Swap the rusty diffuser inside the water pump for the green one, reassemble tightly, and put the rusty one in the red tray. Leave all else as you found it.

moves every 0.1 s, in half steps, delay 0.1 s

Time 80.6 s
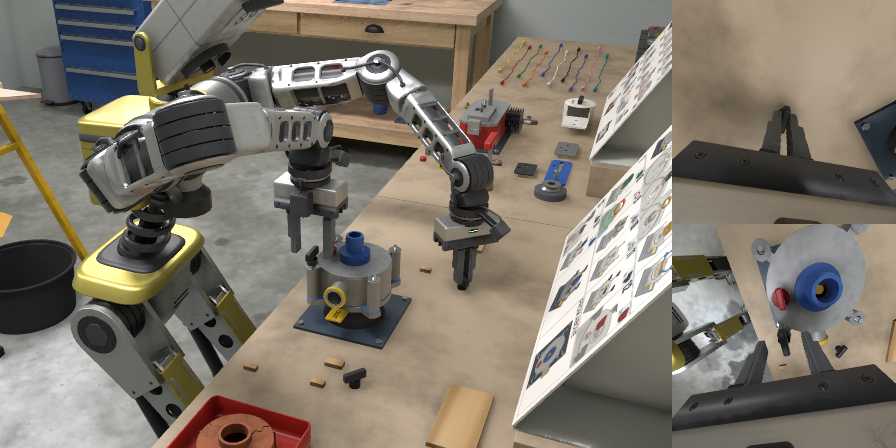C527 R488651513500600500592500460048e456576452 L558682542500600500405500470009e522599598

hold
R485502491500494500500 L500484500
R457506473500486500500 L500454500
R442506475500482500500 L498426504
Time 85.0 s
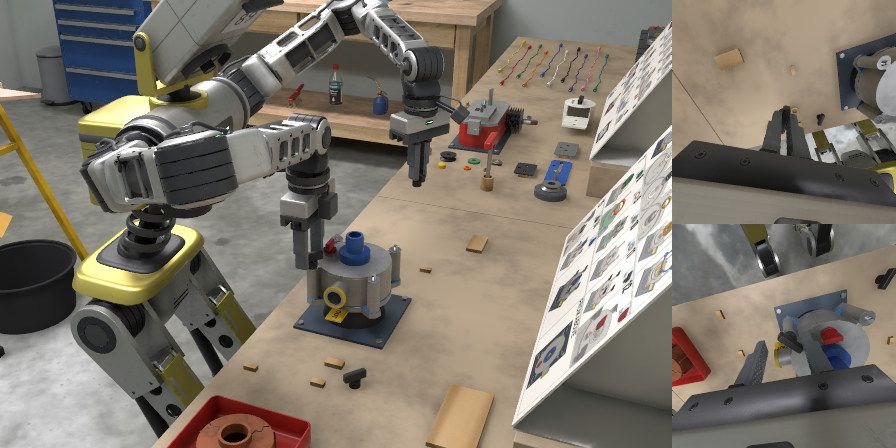C527 R489653510500600500540500592048e457585447 L538641570500600500420500441009e508573634

R493502519
R475500544
R485500528
hold
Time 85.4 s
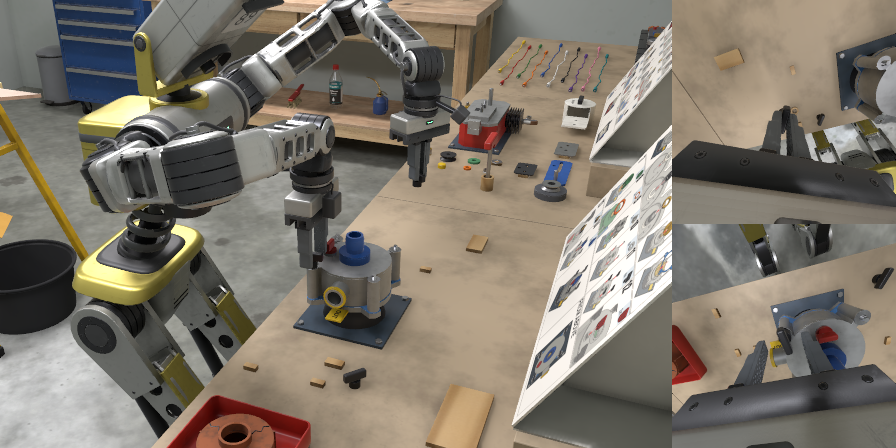C527 R488653513500600500540500592048e458586448 L538641570500600500420500441009e508573634

hold
hold
R500500500500500500460
R500500500500500500460
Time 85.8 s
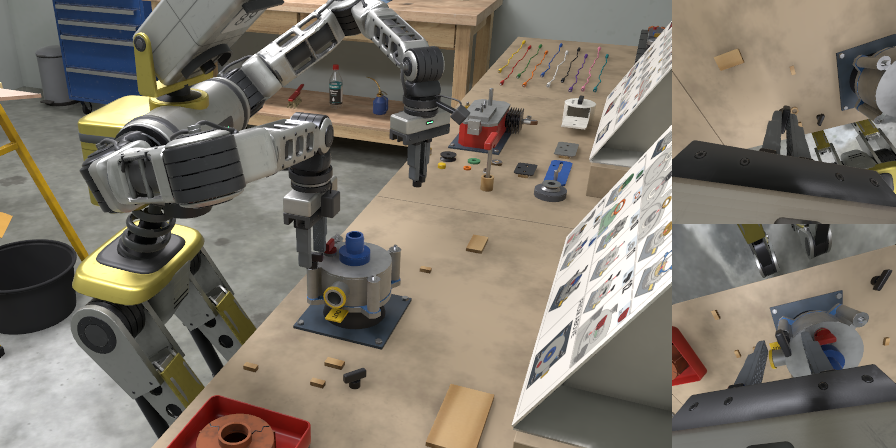C527 R488653513500600500540500592048e459586448 L538641570500600500420500441009e508573634

R500500500500500500460
R500500500500500500487
hold
hold
R498500501500520500500
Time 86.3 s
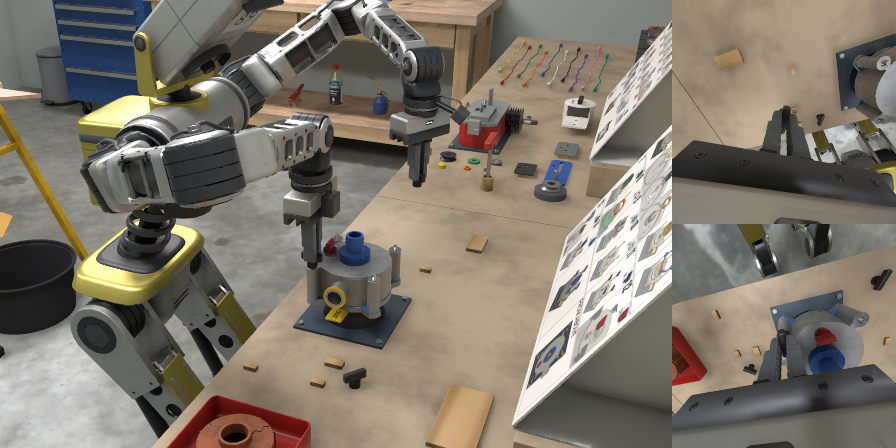C527 R488653513500600500540500592009e459586448 L538641570500600500420500441009e508573634

R498500501500558500500e498486504
R498500501500586500500
R500500500500594500500e494478506
R500500500500594500500
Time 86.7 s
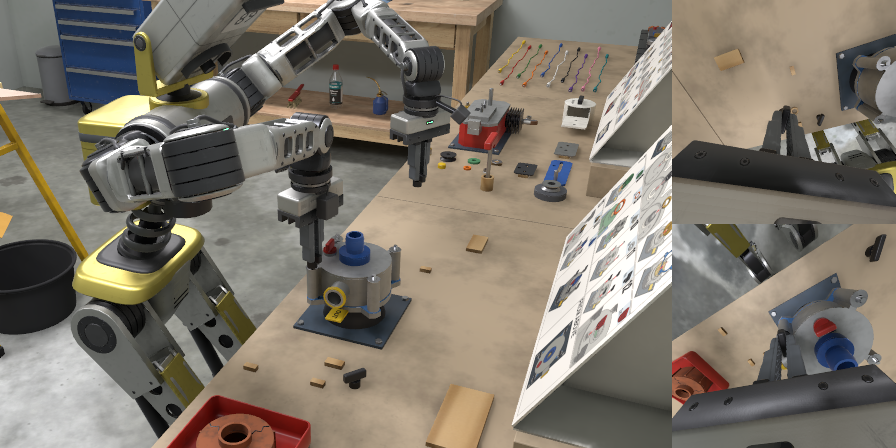C527 R488653513500600500570500572009e458584449 L538640570500600500420500441009e508573634

R500500500500596500500
R500500500500596500500e495480508
R501498502502598499500 L500500500
R501498502502578499500
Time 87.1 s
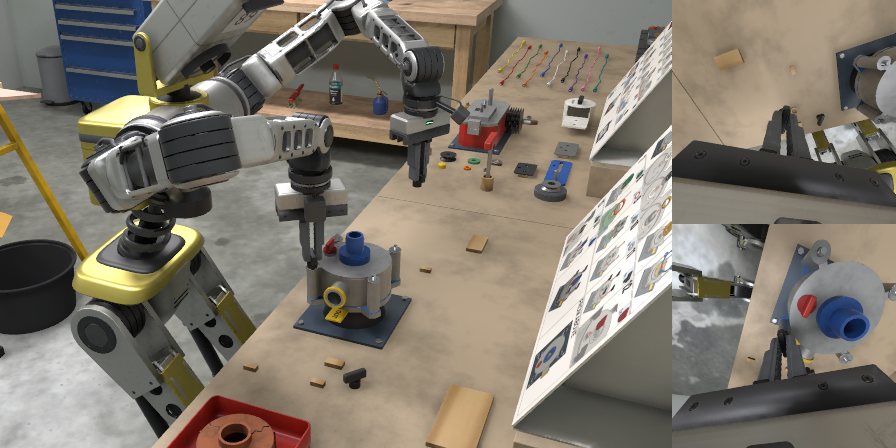C527 R488653513500600500599500512009e457580451 L538641570500600500420500441009e508573634

R501498502500542500500
hold
hold
R501498502502524499500
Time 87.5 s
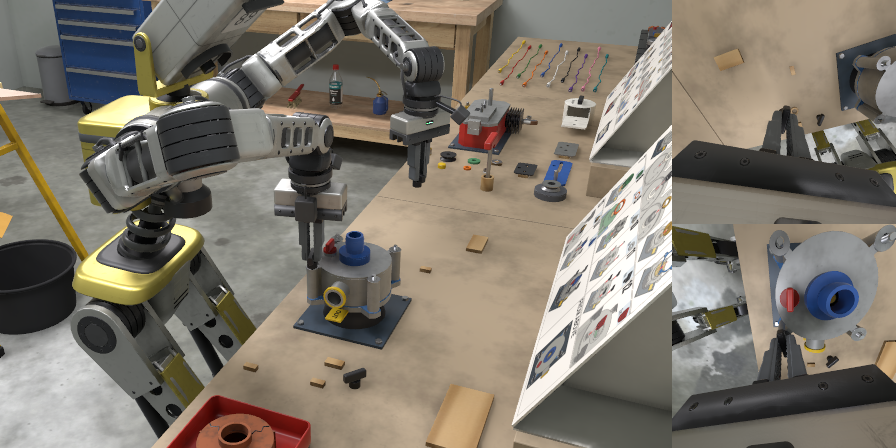C527 R488653513500600500598500479009e457578451 L538641569500600500420500441009e508573634

R501498502502540499500
R500498500500534500500
hold
hold
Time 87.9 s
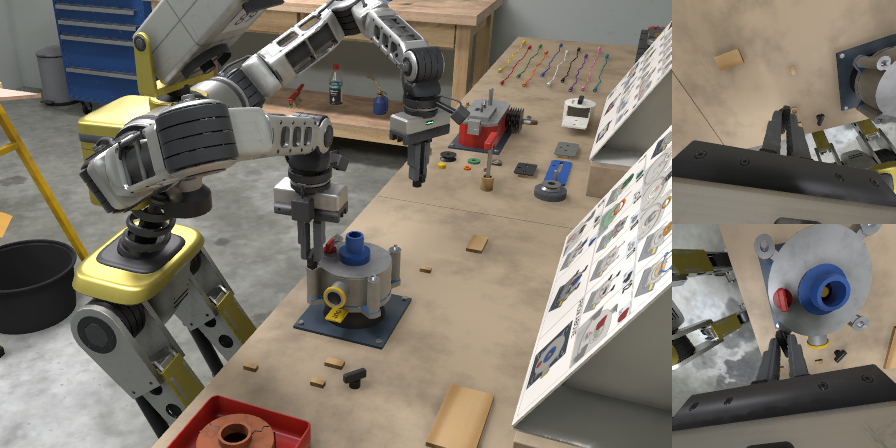C527 R488653513500600500593500464012e457577452 L538641570500600500420500441009e508573634

hold
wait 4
R502498499500506500524
hold
hold
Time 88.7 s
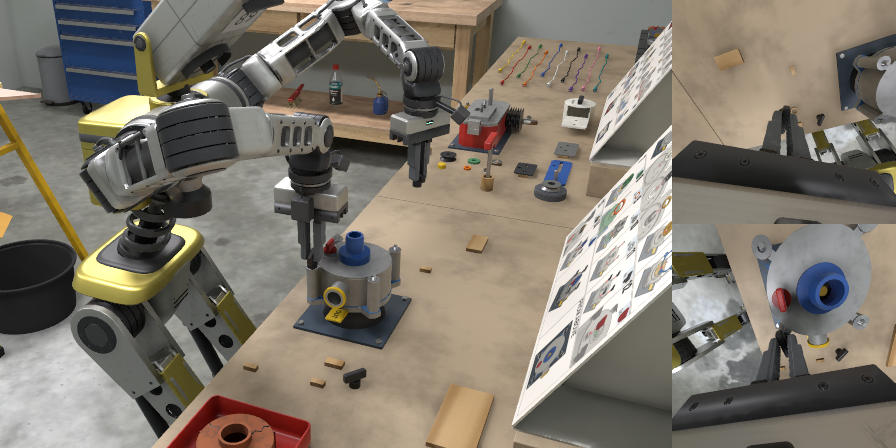C527 R488653513500600500592500462017e457577452 L538641570500600500420500441009e508573634

hold
R499482498 L494500483
R500452493500502500500e477478498 L483502450
R512448467500516500500 L473504418
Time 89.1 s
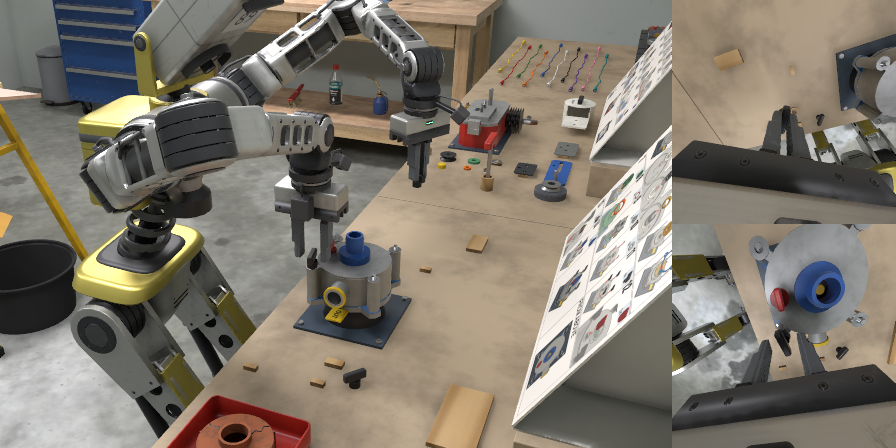C527 R488651513500600500592500460036e456577451 L538641568500600500420500441009e508573633

R531470424500536500500 L466504396
R542498394500550500500 L464504386
R546518382500554500500 L462504382499498498500e504492396
R546536384500554500500 L466510392e500500401
